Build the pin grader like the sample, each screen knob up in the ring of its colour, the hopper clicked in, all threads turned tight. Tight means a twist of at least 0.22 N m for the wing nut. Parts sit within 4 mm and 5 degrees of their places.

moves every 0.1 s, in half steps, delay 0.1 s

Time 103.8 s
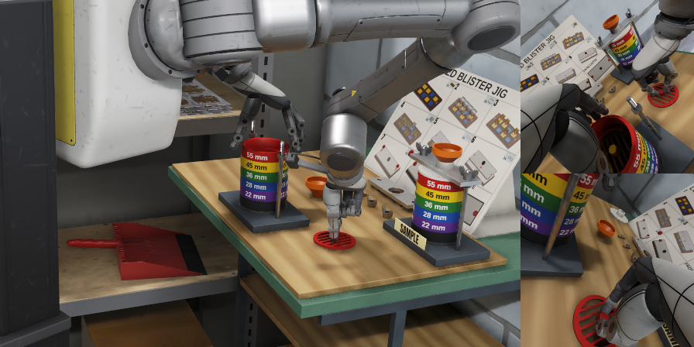C520 R549655621500600500527500596001t517538634i517562635m507548573r489544564e584538557 L515626648500600500401500484104t509510633i525389635m507388635r489388631e413598682

R490438543t501515495m500500497 L499464504
R488428555t501515495m500500497r500501498e470430543 L500450520500498500500
R484422564t501515495m500501497e460426552 L503444539500494498500
R483420570t501515495r500502499e457424549 L504460568500490498500
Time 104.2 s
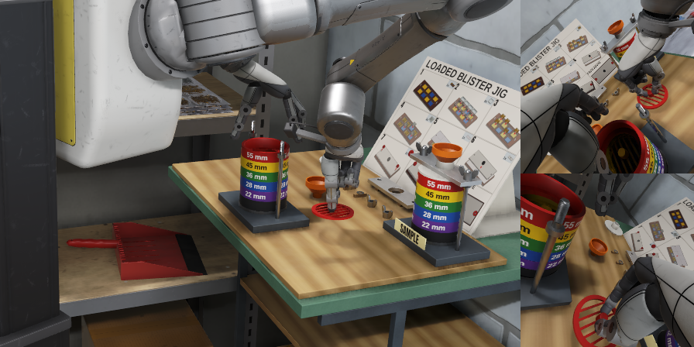C520 R547641631500600500527500596001t517538634i517562635m507548569r489545561e579523565 L515618651500600500402500482104t509510633i525389635m507388635r489388631e414592685

R483420570t501515495e453426544 L506484592500486498500
R483420570t501515495e447428543 L508506601500484498500
R483422570t501515495 L508520599502484498500
R476422565t501515495 L508526599502482498500
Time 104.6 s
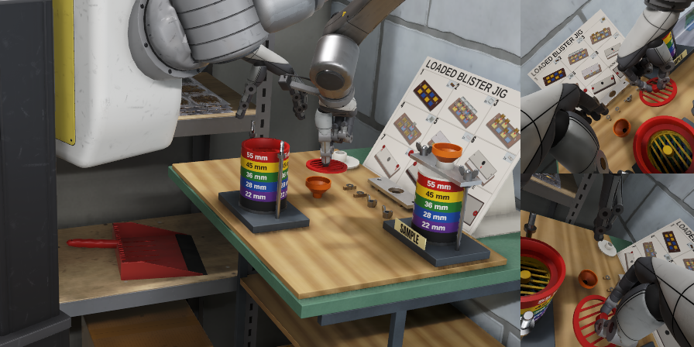C520 R544626645500600500527500596001t517538634i517562635m507549567r489547560e571511572 L517615668501600500403501474104t509510633i525389635m507388635r489388631e410588687

R464424554t501515495 L510528599503482496500
R438438527t501515495 L519530597503480496500
R417460497t501515495e462470521 L528534591503480496500
R409488473t501515495e467486525 L544534583503480496500
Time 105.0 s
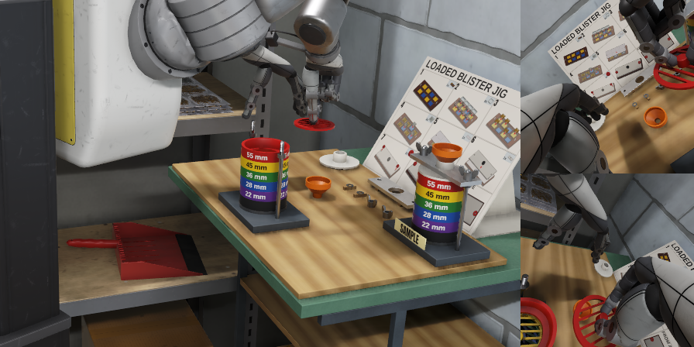C520 R533610657500600500527500596001t517538634i517562635m507549567r489547560e557497579 L521622693502600500409502459104t509510633i525389635m507388635r489388631e410589687

R411510462t501515495e477506528 L557532577505480497500
R433532465t501515495e486526532 L571532568504482499500
R460546476t501515495e494540531 L578532561504482499500
R482544487500500502500t501515495e500540524 L583532560505484497500
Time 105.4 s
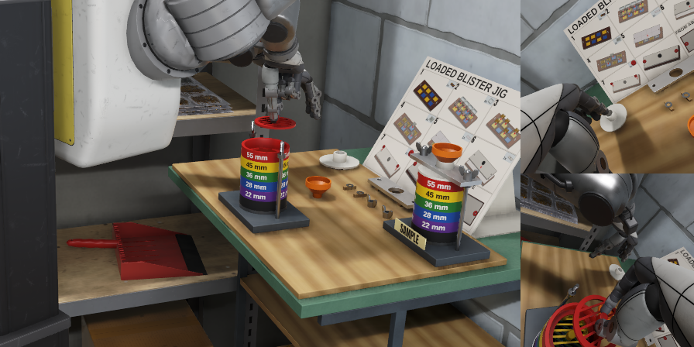C520 R517613651500600500527500596001t517538634i517562635m507549567r489547560e554501586 L533630710503600501415503447104t509510633i525389635m507388635r489388631e425591685

R493532493t501515495 L581532557503484496500
R497516495t501515495 L577532555503486496500
Rt501515495 L574534550505490497500
R499498496t501515495 L562534542
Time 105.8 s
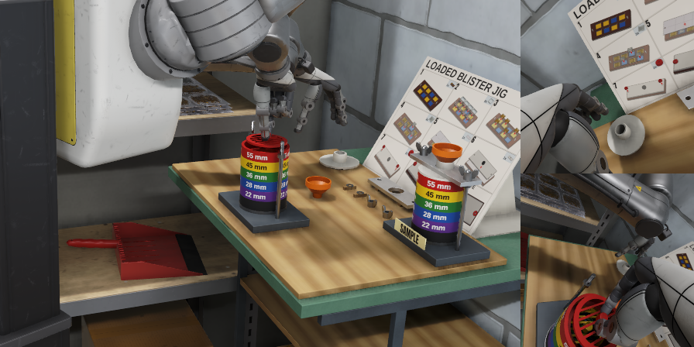C520 R515620650500600500527500596001t517538634i517562635m507549567r489547560e554505588 L551637724504600502422504438104t509510633i525389635m507388635r489388631e446589679

Rt501515495 L547534531504498499500
Rt501515495 L529530518
Rt501515495 L513524504
Rt501515495 L505514497
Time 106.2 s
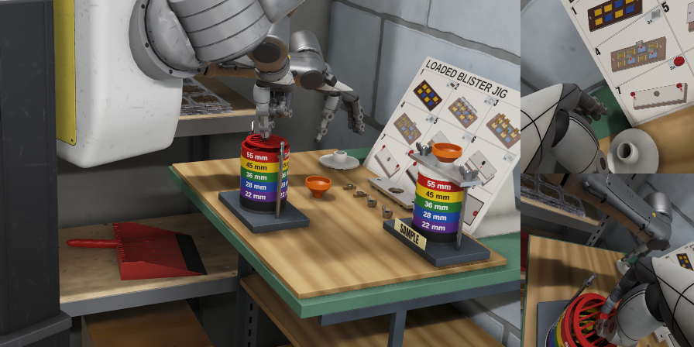C520 R515619650500600500527500596001t517538634i517562635m507549567r489547560e554505588 L559644730504600503423505437104t509510633i525389635m507388635r489388631e458587674

Rt501515495 L501504496
Rt501515495 L499498496
Rt501515495
Rt501515495
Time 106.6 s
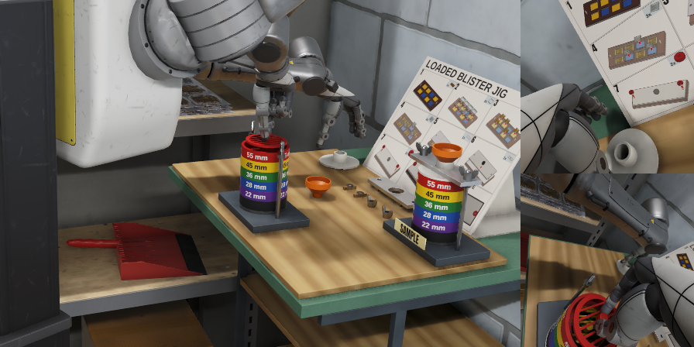C520 R515619650500600500527500596001t517538634i517562635m507549567r489547560e554505588 L560646730505600504423506437104t509510633i525389635m507388635r489388631e459587672

Rt501515495
Rt501515495
R501498496t501515495 L497496493
Rt501515495
Rt501515495
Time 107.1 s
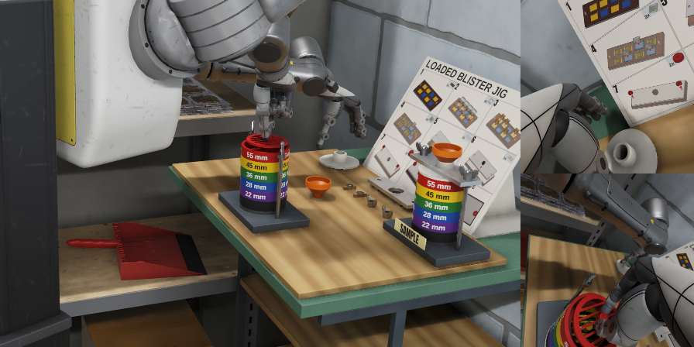C520 R516619650500600500527500596001t517538634i517562635m507549567r489547560e554505587 L560646730505600504423506437104t509510633i525389635m507388635r489388631e459587672

Rt501515495
Rt501515495
R498500498t501515495 L499502496t501495501i500502500m500503500r500504500
R496504497t501515495 L497508495t501492501i500506500m500507500r500507500
R496508499t501515495 L497512495t502489500i500508500m500510500r500510500
R496514499502500498500t501515495 L496514497t502490500i500509500m500511500r500511500
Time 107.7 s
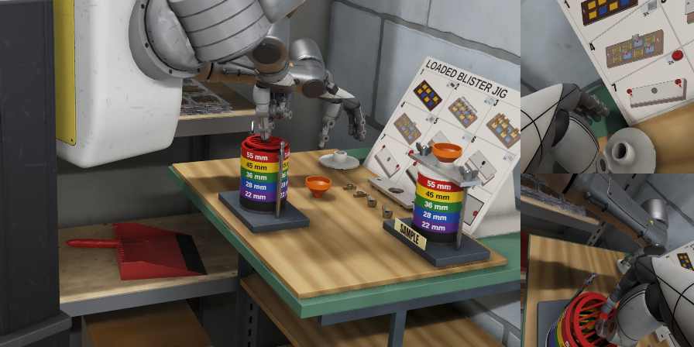C520 R515620650500600500527500596001t517538634i517562635m507549567r489547560e554506588 L560648730505600504423506437091t510502634i525395636m507395635r489395631e459588672

R498518498t501515495 L497514495t502491500i500510500m500511500r499511500
R501520496t501515495 L497514495t501491500i500511500m500511500r499511500
R501518496500500500500t501515495 L499512496t502490500i500511500m500511500r500511500
R498514498t501515495 L499512496t502490500i500511500m500511500r500511500
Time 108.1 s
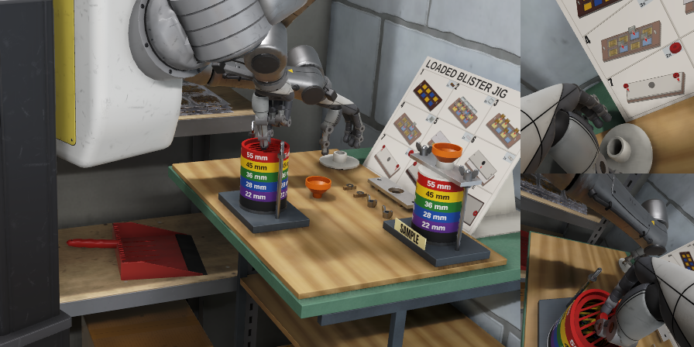C520 R515625650500600500527500596001t517538634i517562635m507549567r489547560e555510590 L560652730505600504423506437065t512490634i525408636m507409635r488409631e461589670

R498510498t501515495 L497512495t502490500i500511500m500506500r500505500
Rt501515495 L497514495t500497500i500505500m500505500r500505500
Rt501515495 L497510495t500498500i500504500m500504500r500503500
Rt501515495 Lt500501500m500501500
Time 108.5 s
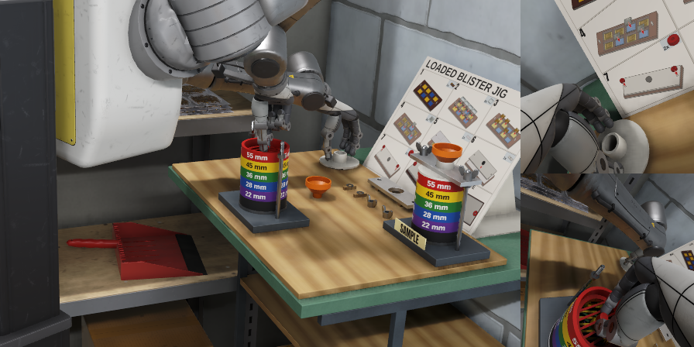C520 R515626650500600501527499596001t517538634i517562635m507549567r489547560e555511590 L560655730505600504423506437050t513483634i525417636m506417635r489417631e462590668

Rt501515495 Lt500495499i500504499m500501499
Rt501515495 Lt500499500i500501500m500501500
Rt501515495 Lt500499500m500501500
Rt500508498i501493498 Lt500494500i500504500m500502500r500505500
R498498498t500499500i500499500 Lt500497500i500503500m500502500r500503500
R498496498i500501500 Lt501496500i500505500m500505500r500505500
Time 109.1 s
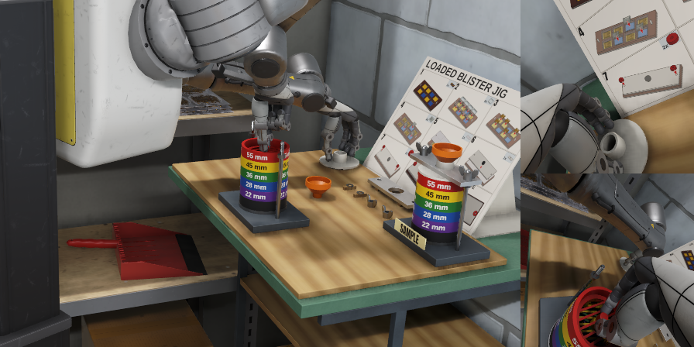C520 R515626650500600501527499596002t516537634i517562635m507549567r489547560e555511590 L560655730505600504423506437042t514478634i525422635m506419635r489420631e462590668

Lt501497500i500505500r500505500
Rt500500499i500501500 Li500505500m500505500
Rt500499500i500501500 Lt501497500i500505500m500505500r500505500
Rt499495500i499505500m500500501 Lt500497500i500505500m500505500r500505500
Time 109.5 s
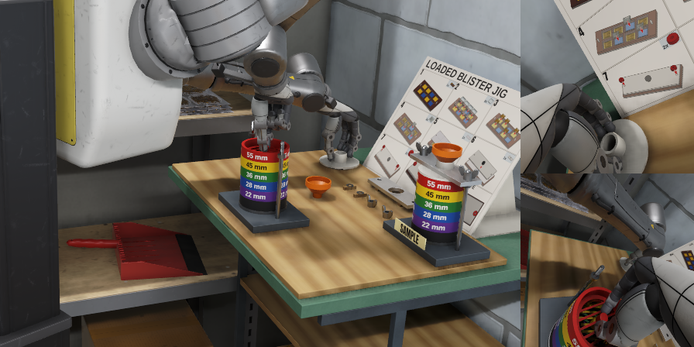C520 R515626650500600500527499596004t516536633i517564635m507549567r489547560e555511590 L560655730505600504423506437033t514475634i525427635m506424635r489426631e462590668

R501498496t499493501i499508500m500500502r500498505 Lt501497500i500505500m500505500r500505500
Rt499495500m500498508r500497507 Lt500501500i500501500m500505500r500505500
Rm500499505r500498508 Lm500505500r500505500
R498498498i500501500m500499507r500499506 Lm500505500r500505500
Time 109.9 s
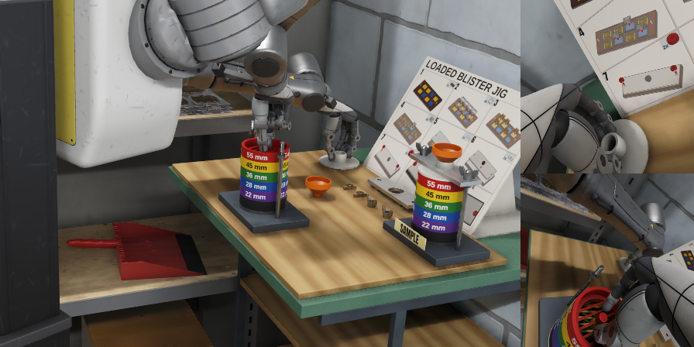C520 R515626650500600501527499596014t515530634i516572635m507547572r489544566e555511590 L560655730505600504423506437028t514474634i525430636m506430635r489432631e462590668

Rm499500506 Lt500497500i500502500m500500499
Rr500500502 Lt501488498i499506498m500501499
R498498498t500500501r500500501 Lt501485497i499508498m500501499
Rm500500502 Lt501489498i499506498
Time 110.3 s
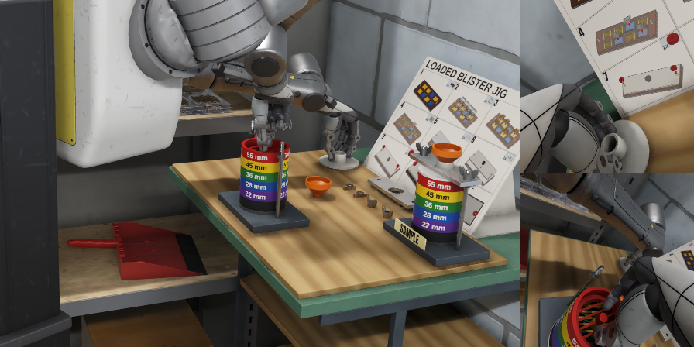C520 R515626650500600500527499596014t515530634i516572635m507547578r489544570e555511590 L560655730505600504423506437027t515474634i525431636m506431635r489436631e462590668

R498498498 Lt501488498i499508498m500504499
Rr500500501 Lt501486497i499509498
Lt501486496i499509497
R498496498 L497494495t501485496i499511497m500506498r500502500
R500482498 L497478495t501485496
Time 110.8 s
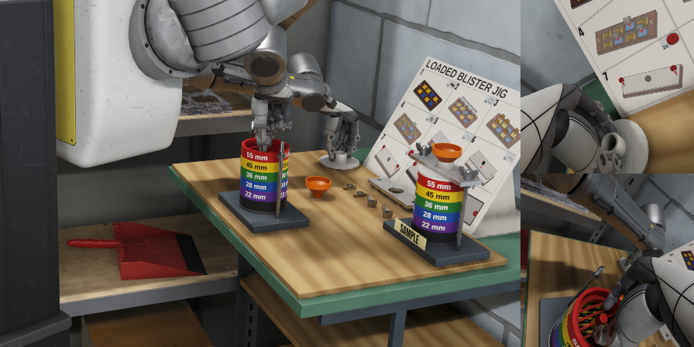C520 R515625650500600501527499596014t515530635i516572635m507547580r489544572e555511590 L560655730505600504423506437025t515472634i525431635m507431635r489436631e462590668

R503462496 L497458495t501485496e493482515
R507444495500506500500 L497436495500502500500t501485496e487474524
R517432495500512500500 L495418495500506500500t501484496i498511497e484470530
R542428495500520500500 L492404486500508500500t501481495i498512496m500506498e475468534
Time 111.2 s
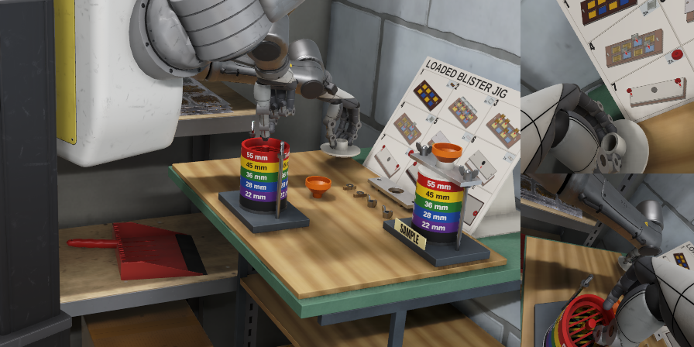C520 R516617650500600501530499595014t515530635i516572635m507547580r489544572e554504587 L560645730505600504422506438025t515472634i525431636m507432635r489438631e458587672

R568434496500526500500 L490394478500512500500t501479495i498513496m500507498
R586454495500530500500 L482398462500514500500t502478494i498514496
R599476494498532500500e525488462 L473406446498514500500t501478494
R603490494498534500500e526500470 L462426430498516502500t501479494
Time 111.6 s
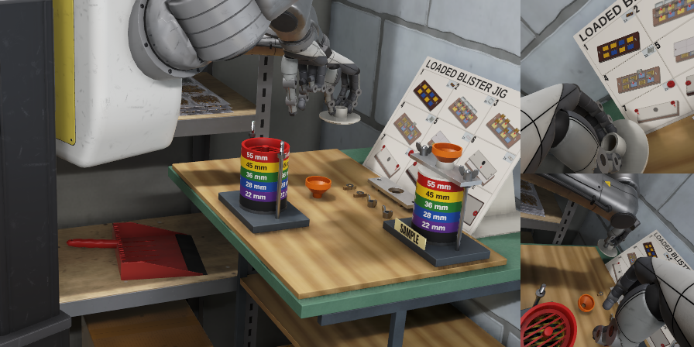C520 R535604649500600500551500586014t515530635i516572635m507547580r489544572e558494576 L556622723506600504416507446024t515472634i525431636m507431636r489438631e446581683

R602496498500534500500e527510476 L454442418498518502500t501479494
R598500508500534500500 L449460409498518502500t501479494
R593500523500534498500 L448472403498518502500t501479494
R588500542500536498500 L449480401498518502500t501479494
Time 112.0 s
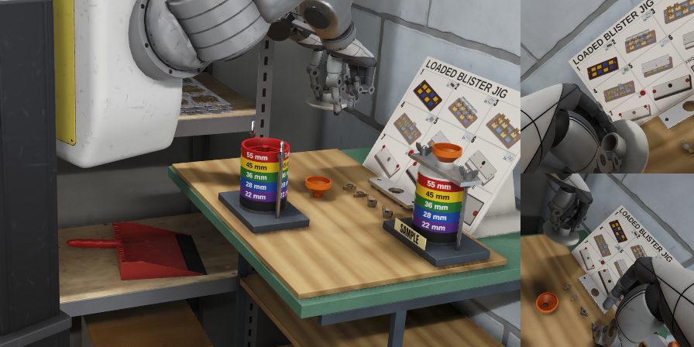C520 R554604651499600500569500572014t515530635i516572635m507547580r489544572e562495572 L547613707506600504411507455024t515472634i525431636m507432636r489438631e435581686

R581500559500534498500 L446484403498518502500t501479494
R570500572500532500500 L446486403498518502500t501479494e456504506
R563500577500530498500 L446484403498518502500t501479494
R559502578500526498500 L447484401498518502500t501479494m499508497
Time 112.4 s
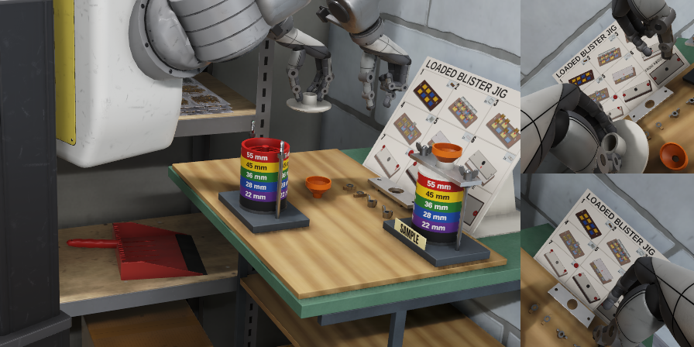C520 R573604666499600499587501550014t515530635i516572635m507547580r489544572e562506580 L534609684507600503405507469024t515472634i525431636m507432636r489438631e422584688

R556506573502520498500 L447484401498516502500t501479494
R548512562502512498500 L447484401498514502500t501479494
R538518548 L449486399498514502500t501479494m500507497
R521522528 L451494402498512502500t501479494
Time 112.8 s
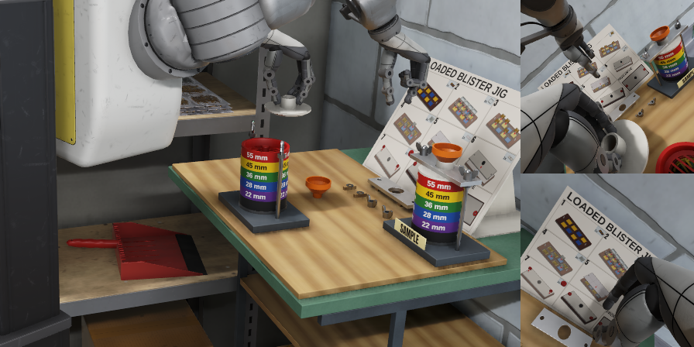C520 R583606679499600499591501541014t515530635i516572635m507547580r489544572e560517588 L523606666507600502403507478024t515472634i525431636m506432636r489438631e417586688

R508524512 L453502410498510502500t501479494i499514495
R500514502 L467528435t501479494
R498504498 L482550462t501479494
L493550482t501479494
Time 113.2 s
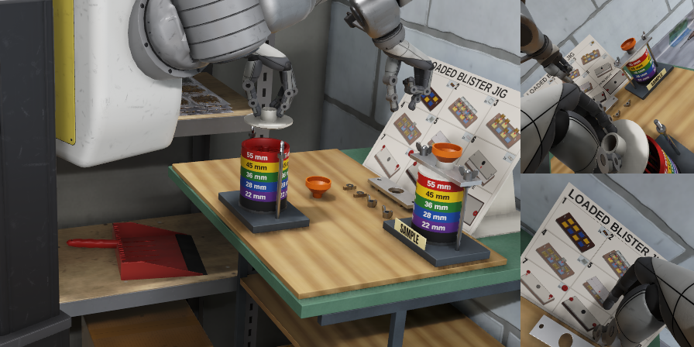C520 R585610682500600499591500541014t515530635i516572635m507547580r489544572e558524591 L515612649507600501402507484024t515472634i526432636m506432635r489438631e413593685

L499536496t500482495i498511496m500506498
L500518498t500485496i498510497m500505498
Lt500485496
Lt500485496
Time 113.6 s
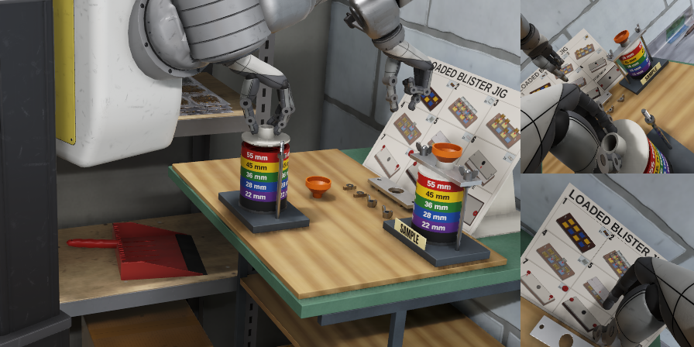C520 R585611683500600500591500541014t515530635i516572635m507547580r489544572e558524591 L514617649506600501402506484024t515472634i526432636m507432635r489438631e412596683

Lt500485496
Lt500485496
Lt500485496
L500500498t500484496
L502500498t500484496
Lt500484496
Lt500484496
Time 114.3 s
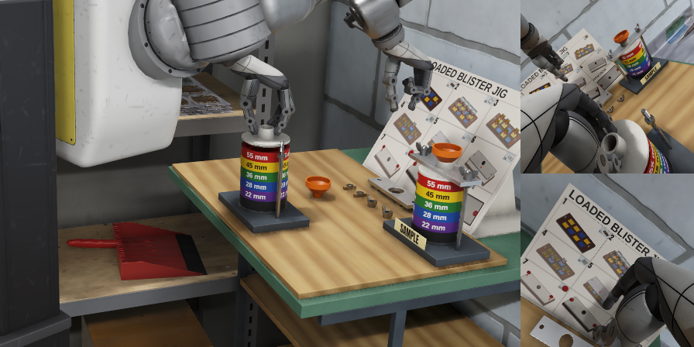C520 R585611683500600500591500541014t515530635i516572635m507547580r489544572e558524591 L515617649506600501402506484024t515473634i526432636m507432635r489438631e412596683

Lt500484496
Lt500484496
Rt500499500i500502501 Lt500484496
Rt498490501i501512502m500501509r500498505 Lt500484496
Rt496477502i503525502m498515537r499501526 Lt500484496
Rt495467499i506533499m498539551r498530554 Lt500484496
Rt495470497i506526497m500562542r498559553 Lt500484496
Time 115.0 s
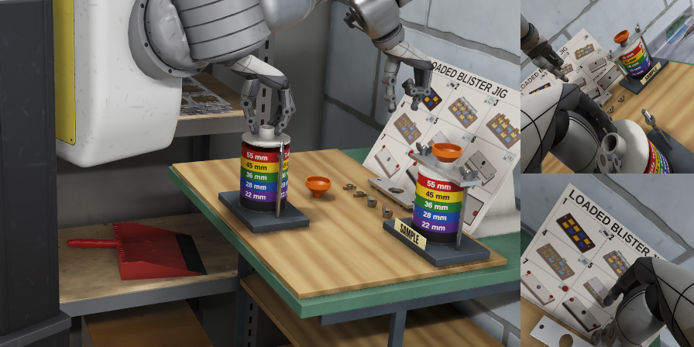C520 R585611683500600500591500541040t512515637i518591638m506551605r489541588e558524591 L515617649506600501402506484024t515473634i526432636m507432635r489438631e412596683

Ri506516497m502546519r500561532 Lt500484496
Rm502527502r502537508 Lt500484496
Rm501512500r501518499 Lt500484496
Rr500510498 Lt500484496
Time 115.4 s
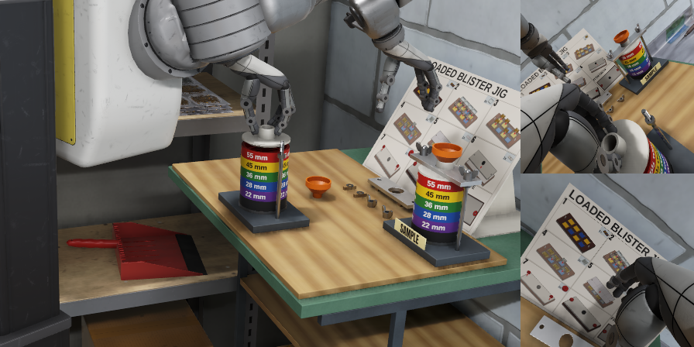C520 R585611683500600500591500541103t509490633i525613635m507607635r489604633e558524591 L515617649506600501402506484024t515473634i526432636m507432635r489438631e412596683

Lt500484496
R499508496t501506501i500495501m500492500r500497499 L498498498t500484496
R499526496t501509501i500492501m500488500r500492500 L500502500502500500500t500484496
R500548498t502511501i500489501m500489500r500489500 L502506502t500484496
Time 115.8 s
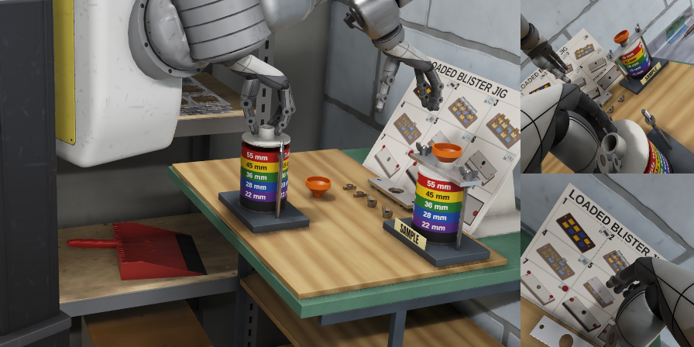C520 R585611683500600500591500541104t509491633i525611635m507611636r488611631e558524591 L515617649506600501402506484024t515473634i526432636m507432635r489438631e412596683

R500568498t502510500i500490500m500491500r500489500 L500510500t500484496
R499588496t502509500i500490500m500491500r500489500 L500512498t500484496
R499598496t502509500i500491500m500489500r500489500 L500512498t500484496
R499594496t502510500i500490500m500489500r500490500 Lt500484496
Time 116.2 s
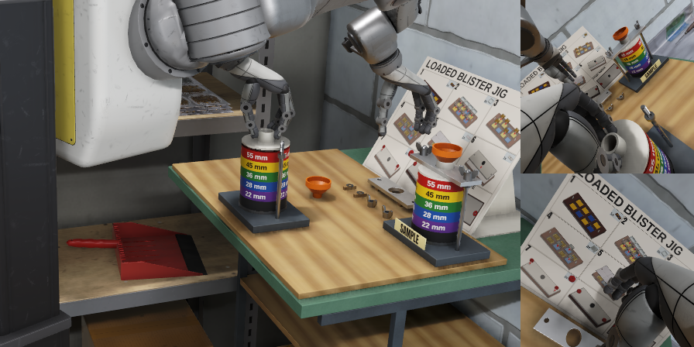C520 R585626683500600499591501541076t511505634i525598636m507597635r488597631e557534594 L515619650506600501402506484024t515473634i526432636m507432635r489438631e411597682

R499582496t501508500i500491500m500495500r500495500 L499502496t500484496
R499564496t500502500i500497500m500496500r500496500 Lt500484496
R501546496t500502500i500497500 Lt500485496
R499526496t500503499i500498499m500497499 Lt501482496i498511497
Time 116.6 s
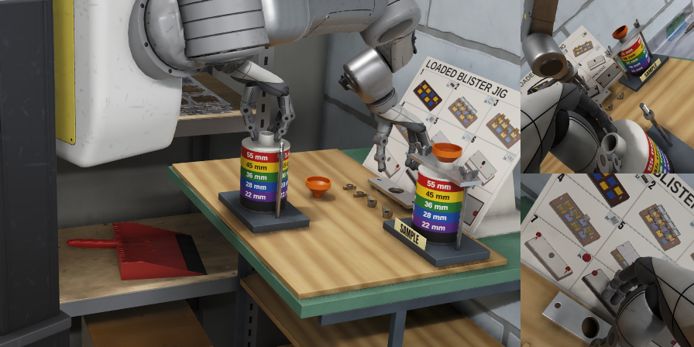C520 R585646683500600499591501541057t513514634i525588636m507587636r489588631e554551597 L515620650506600501402506484024t515473634i526432636m507432635r489438631e411598682

Rt500500499i500499500m500499500 Lt500484496i498510497
Rt500502500i500498500 Lt500483496i498511497
Rt500500501i500501500 Lt501481495i498512496m500506498
Lt500484496i498511497m500505498
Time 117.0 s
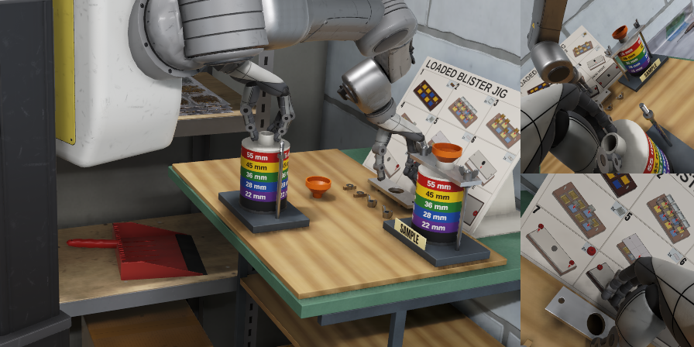C520 R585648683500600500591500541053t513516634i525586636m507586635r489587631e554552597 L515620650506600501402506484024t515472634i525432636m507432635r489438631e411598682

Ri500501500 Lt501481495i498512496m500506498
Lt501479495i498513496
R501498496 Lt501478494i498514496m500507498
Lt501478494
Lt501479494i498514495m500507497
Lt501479494
Lt501479494
R499498496 Lt501478494
R499508496 Lt501478494
R501520496 Lt501478494
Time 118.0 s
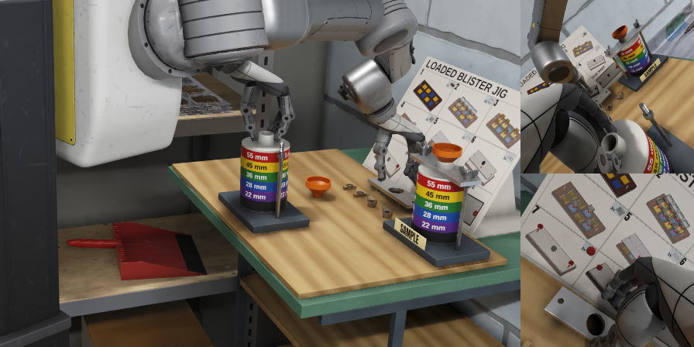C520 R585648683500600500591500541054t513516635i525586636m507586636r489587631e554553597 L515620650506600501402506484024t515472634i525432636m507432635r489438631e411598682

R501530496 Lt501479494
R500532498 Lt501479494
R499528496 Lt501478494
R497518495 Lt501478494
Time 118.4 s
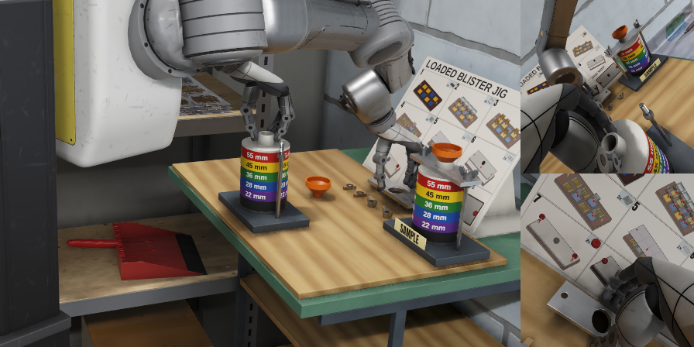C520 R586654683500600499591500541054t513516635i525586636m507586636r489587631e552558597 L515620650506600501402506484024t515472634i525432636m507432635r489438631e411598682

R499508496 Lt501478494
Lt501478494
Lt500478494
Lt500478494
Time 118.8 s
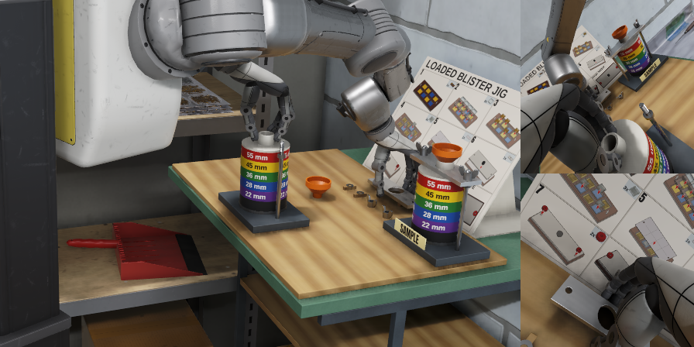C520 R585657683500600500591500541053t513516635i525586636m507585636r489586631e551561598 L515620650506600501402506484024t515472634i525432636m507432635r489438631e411598682

Rt500502500i500498500m500498500r500498500 Lt500484496i499510497m500505498
Rt501505500i500495500m500495500r500495500 L500498498t500494499i500504499m500502499
Ri500495500m500495500 L500496498t500501500i500499500m500499500
Rt501505500i500494500m500495500r500495500 L501494496r500499500
Rt501505500i500494500m500501500r500495500 Lt500501500i499499500m500499500r500498500
Rt500500499i500494500r500495500 Lm500499500
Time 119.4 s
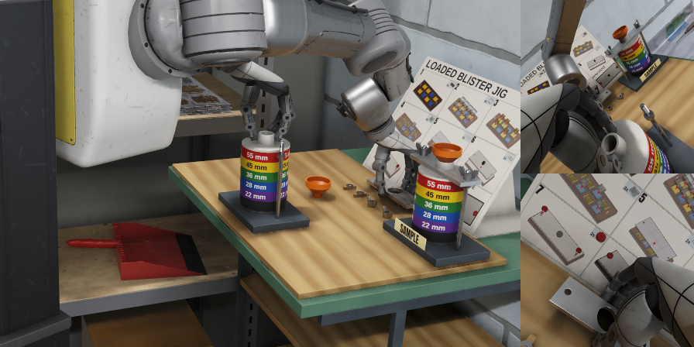C520 R585657683500600500591500541044t514520635i525580636m507581636r489580631e551561598 L515620650506600501402506484028t514474634i525430636m507430635r489437631e411597682

Rt501510498i499495499m500497499 Lt500502500i500497500m500497500r500496500
Rt502522495i499490497m500492498 Lt499505500i500491500m500492500r500491500
Rt503532491i498486496m500490497r500497499 Lt499508500i500489500m500490500r500485500
Rt503530492i499485496r500496499 Lt499505500m500492500r500487500
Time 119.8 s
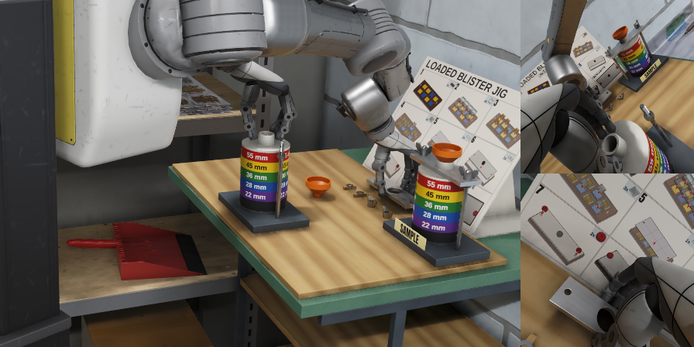C520 R585657683500600500591500541041t514522634i525579635m507579635r489579631e551561598 L515620650506600501402506484040t514479634i525422636m507423635r489428631e411597682

Rt503529492i499484496m500492498 Lt500501500r500490500
Rt502529492
Rt502529492 L498496498r500498500
Rt502529492 L498480498i500501500
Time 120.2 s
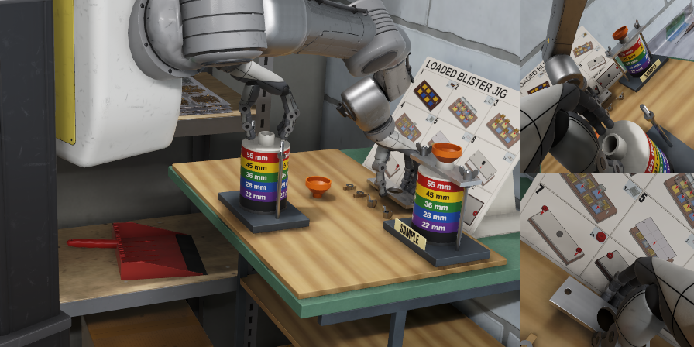C520 R585657683500600500591500541040t514522634i525579635m507579635r489579631e551561598 L515620650506600501402506484045t513480634i525418636m507419635r489418631e411597682

Rt502529492 L500462500500502500500
Rt502529492 L504446509500508500500
Rt502529492 L508440522500514502500
Rt502529492 L517456552502522502500
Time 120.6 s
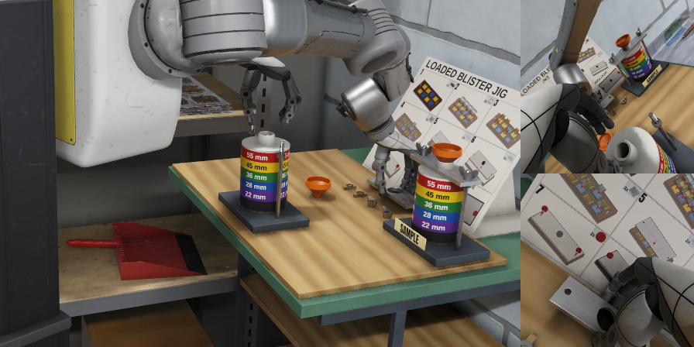C520 R585657683500600500591500541040t514522634i525579635m507579635r489579631e551561598 L516610652506600501401506489045t514480634i525419636m507419635r489418631e413589687

Rt502529492 L525486578502528502500
Rt502529492 L527516588500530502500
Rt502529492 L525536588500532502500
Rt502529492 L517548586502534502500
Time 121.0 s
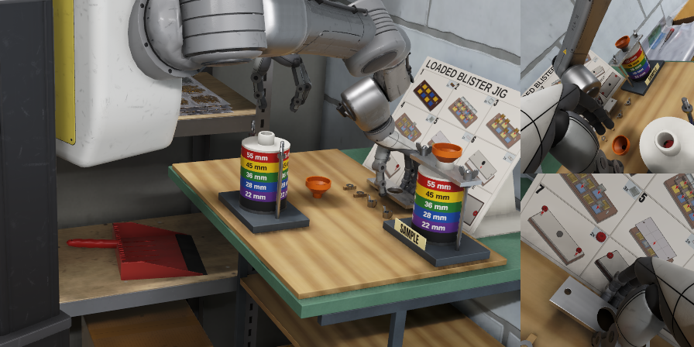C520 R585657683500600500591500541040t514522634i525579635m507579635r489579631e551561598 L521612671503600500401503512045t514480634i525419636m507419635r489418631e410580691

R499494494t502529492m499492498 L503552582502536502500
R491480492t502529492 L482552576502534500500
R482466489t502529492 L460552572502534500500
R465452481t502529492e508438503 L442552563502534502500
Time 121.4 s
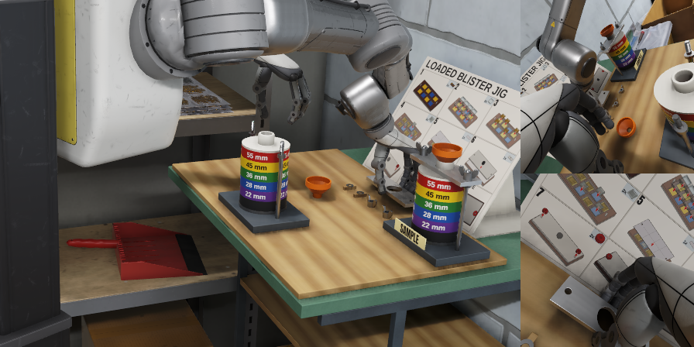C520 R584654682500600500591500541040t514522634i525579635m506579635r489579631e552556597 L518624688502600500407502538045t514480634i525419636m507419635r489418631e407577692

R448442474t502529492e508424503 L433548557502532502500
R437434466t502529492e506416499 L432550551502528502500e492502501
R428432462t502529492 L435550547502522502500
R424432462t502529492 L447548537502514502500
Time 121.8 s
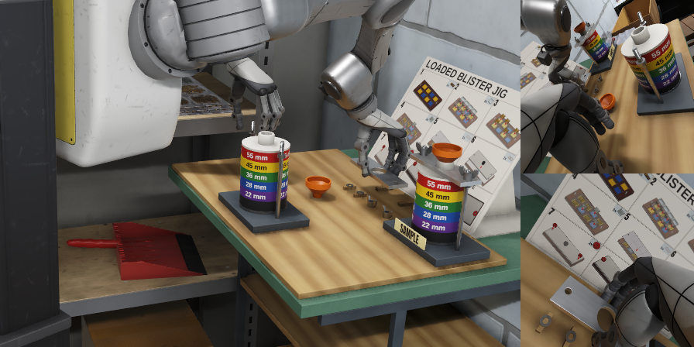C520 R573643677501600501591499541040t514522634i525579635m506579635r489579631e554540597 L505634699501600500416501555045t514480634i525419636m507419635r489418631e402576692

R422432461t502529492 L459546527
R422432461t502529492 L477536516502502500500
R420434461t502529492 L491526504
R420434459t502529492 L498512498
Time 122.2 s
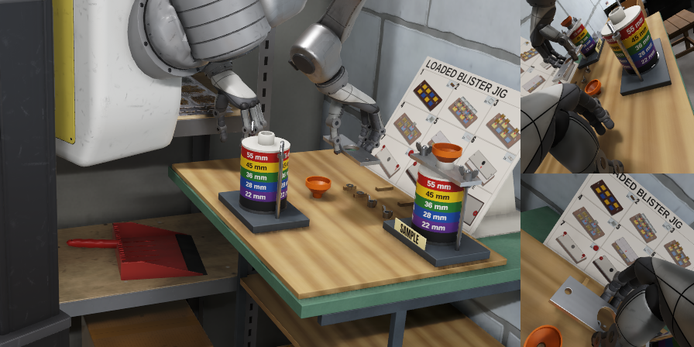C520 R554627668501600501591499541040t514522634i525579635m506579635r489579631e550517596 L498644705501600500419500559045t514480634i525419636m507419635r489418631e399580690

R422432459t502529492 L501502496
R420432461t502529492e466438496 L501498496
R419434463t502529492
R417436463t501529492 L500496498500500500500
